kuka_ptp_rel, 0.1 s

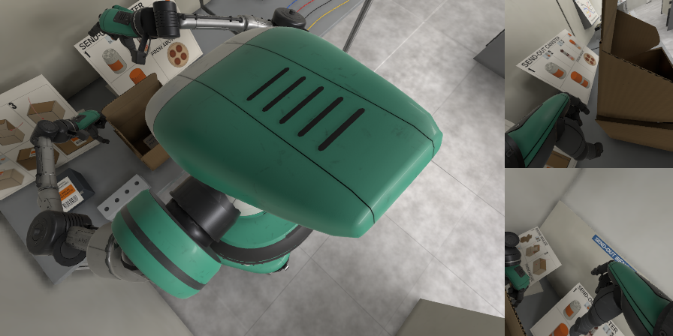R joints 65 39 -57 117 34 -64 43, 531 -17 1284, 45 18 -88, 77 41 48, 72, tips 15 -12 123, 15 106 124, 7 43 74, -9 40 66, -21 39 59. L joints 57 37 -67 61 104 -56 -47, 554 158 993, -14 -16 -98, -55 84 -6, 40, tips 15 -9 124, 15 -85 126, 6 -43 74, -10 -40 66, -21 -39 59. Torso joints 446. Base. Camera -105 125 1846, 21 -25 -94, -72 -69 2

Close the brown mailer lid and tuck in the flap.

R: PTP_REL {A1 1.39, A2 -5.66, A3 -1.54, A4 -3.59, A5 -3.74, A6 -5.21, A7 3.86}
R: GRIP(72.3)
L: PTP_REL {A1 -0.06, A2 -0.23, A3 -0.01, A4 -0.18, A5 0.04, A6 -0.23, A7 0.06}
L: GRIP(39.8)
